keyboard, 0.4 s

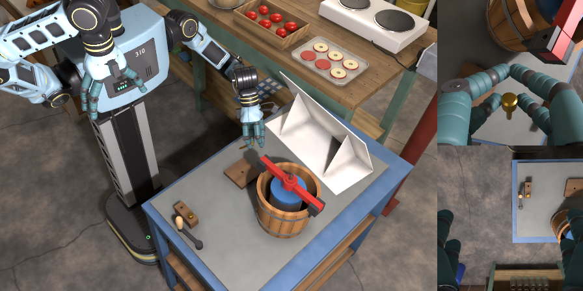R -242 607 649, 0 100 0, 75 0 66, 112, tips 19 -66 131, 19 66 131, -19 66 131, -19 -66 131. L 120 981 821, 17 85 -50, -30 -44 -85, 0, tips 19 6 131, 19 -7 131, -19 -16 131, -19 14 131. Base. Camera 1199, 0 77 64, 100 0 0

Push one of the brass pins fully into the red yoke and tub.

L> d55 r6 w2 k4 q21 j16
